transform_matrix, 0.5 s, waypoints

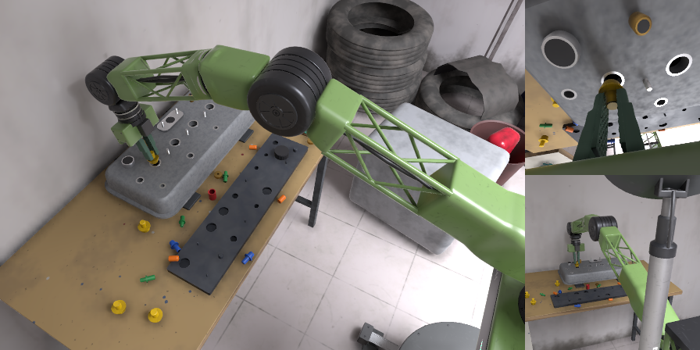R 1079 79 111, -26 1 -97, 0 -100 -1, 13. Camera 459 569 933, 31 -55 -77, -87 -49 0
matrix: 0.965 -0.001 -0.262 1.079 0.001 -1.000 0.005 0.079 -0.262 -0.005 -0.965 0.111; gripper: 0.013

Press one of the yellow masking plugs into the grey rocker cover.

matrix: 0.963 -0.001 -0.269 1.078 -0.001 -1.000 0.001 0.075 -0.269 -0.001 -0.963 0.108; gripper: 0.000
